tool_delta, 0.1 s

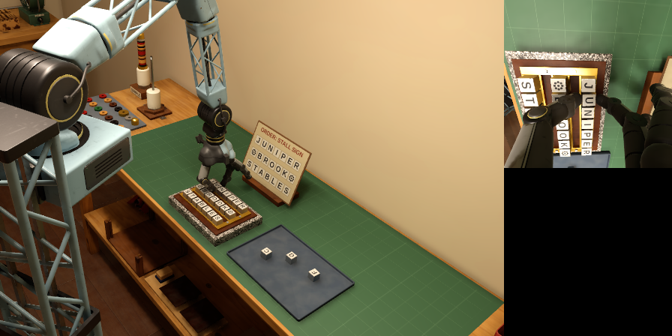R -63 1027 1420, 4 100 4, 79 -6 61, 22, tips 0 -22 176, 30 111 167, 0 24 179, -30 111 167. Camera 1094, 3 56 83, 100 -5 0

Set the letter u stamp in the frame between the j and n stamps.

R500500500500500500507t500495500i500500500m500503499r500500500
